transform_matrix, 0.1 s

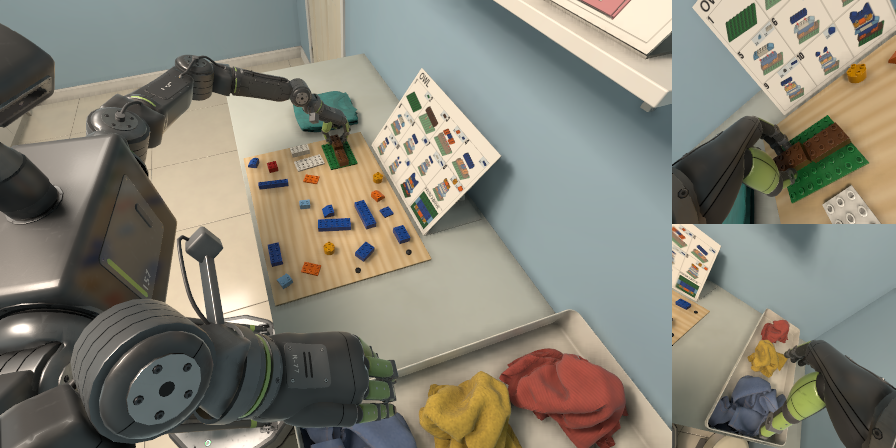R 370 -261 414, 0 0 -100, 100 0 0, 96, tips 15 -12 123, 21 106 124, 4 106 125, -13 107 122, -28 104 102. L 507 578 50, 1 -1 -100, -99 -13 -1, 26, tips 15 -26 124, 24 -67 125, 6 -67 125, -10 -42 56, -22 -41 51. Base. Camera 377 -349 820, 7 59 -80, 99 -16 -3
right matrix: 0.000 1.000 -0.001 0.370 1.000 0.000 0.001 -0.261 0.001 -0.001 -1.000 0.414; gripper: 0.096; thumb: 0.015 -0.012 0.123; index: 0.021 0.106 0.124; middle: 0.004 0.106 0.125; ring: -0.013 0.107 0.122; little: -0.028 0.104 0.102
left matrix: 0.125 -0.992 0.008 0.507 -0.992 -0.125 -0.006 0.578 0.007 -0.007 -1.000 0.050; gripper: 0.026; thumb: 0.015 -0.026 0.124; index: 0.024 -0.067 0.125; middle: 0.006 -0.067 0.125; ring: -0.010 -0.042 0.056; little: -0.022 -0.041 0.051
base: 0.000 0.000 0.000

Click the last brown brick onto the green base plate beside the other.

left matrix: 0.125 -0.992 0.008 0.506 -0.992 -0.125 -0.006 0.578 0.006 -0.007 -1.000 0.044; gripper: 0.011; thumb: 0.018 -0.056 0.113; index: 0.022 -0.051 0.120; middle: 0.005 -0.052 0.119; ring: -0.011 -0.042 0.056; little: -0.021 -0.041 0.052
